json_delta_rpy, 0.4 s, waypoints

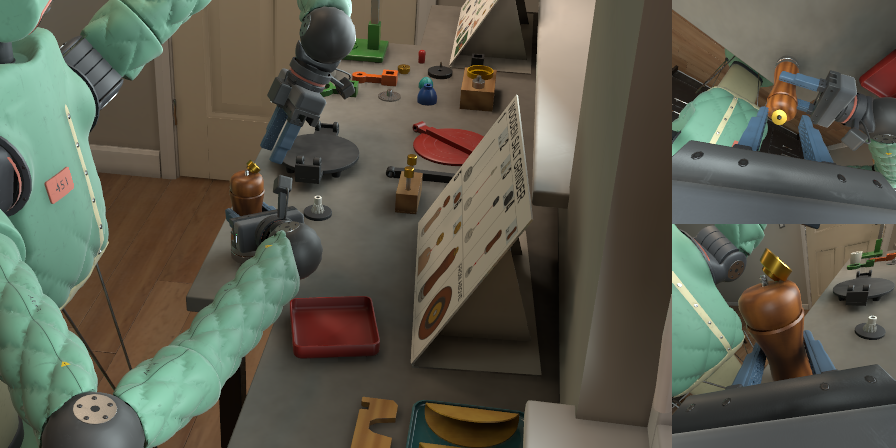R 459 16 84, -57 80 -20, 82 58 0, 48. L 499 39 198, -38 -23 -90, 52 -86 0, 42. Camera 902 -1561 1020, -16 85 -50, 98 19 2

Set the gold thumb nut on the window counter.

{"right": {"position": {"x": 0.2, "y": 0.9, "z": 0.1}, "rotation": {"roll": 0.0, "pitch": 0.1, "yaw": 0.0}, "grip": 0.34}, "left": {"position": {"x": -27.4, "y": -10.8, "z": -25.7}, "rotation": {"roll": -8.3, "pitch": 13.5, "yaw": 5.2}}}
